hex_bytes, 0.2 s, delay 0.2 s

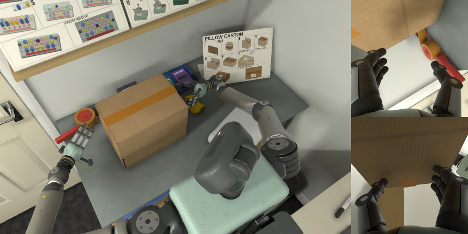R 36 1058 840, -79 -24 -56, 57 0 -82, 100, tips 0 -60 145, 23 58 147, 0 58 147, -23 58 147. L -414 1088 623, 16 28 95, -53 83 -16, 99, tips 0 59 145, 23 -58 147, 0 -58 146, -23 -58 147. Camera 1258, 0 83 56, 100 -1 0

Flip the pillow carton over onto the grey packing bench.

8008007FF80080080034D80080080080080080080080080080080080084F7297FEAA8820AA234F800800800800800800800800800800800800
